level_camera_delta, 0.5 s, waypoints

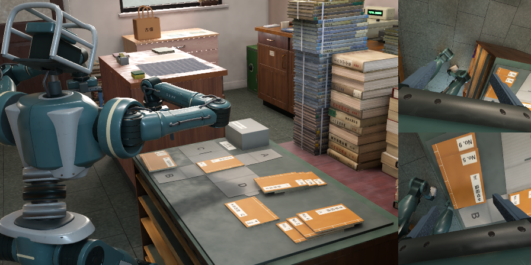R -195 606 1626, 0 100 0, 96 0 29, 110. L -470 501 1716, 0 100 0, 94 0 35, 110. Base. Camera 726, -2 34 94, 100 5 0

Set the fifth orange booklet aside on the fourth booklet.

R502575518500499500500 L500500500 B500500500
